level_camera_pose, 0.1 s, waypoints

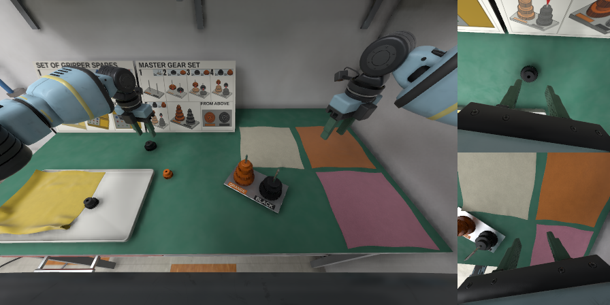R 319 308 352, 0 100 0, 94 0 34, 53. L -329 404 460, 0 100 0, 98 0 -18, 48. Base. Head 0 49. Camera 1310, 0 75 66, 100 0 0
R580577338500600500594500534053 L418601365500600500598500482048 B500500500 E500500

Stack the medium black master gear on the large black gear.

L415602367500600499598500482048
